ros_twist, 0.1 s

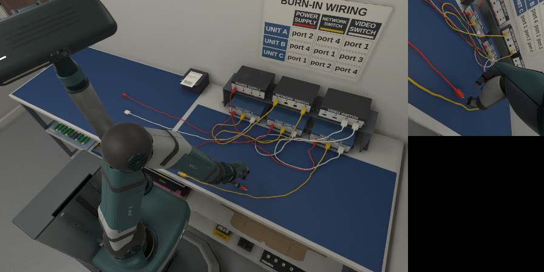R 240 394 923, 29 -2 -96, 5 100 0, 15, tips 15 26 124, 15 68 125, 6 44 74. Base. Camera 423 -41 1819, -38 49 -78, 86 50 -10

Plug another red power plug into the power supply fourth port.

twist: {linear: {x: -0.004, y: 0.001, z: -0.154}, angular: {x: -0.01, y: -0.03, z: 0.04}}
gripper: {position: 0.015}
thumb: {thumb_x: 0.000, thumb_y: 0.000, thumb_z: 0.000}
index: {index_x: 0.000, index_y: 0.000, index_z: 0.000}
middle: {middle_x: 0.000, middle_y: 0.000, middle_z: 0.000}
cmd_vel: {linear: {x: 0.000, y: 0.000}, angular: {z: 0.00}}
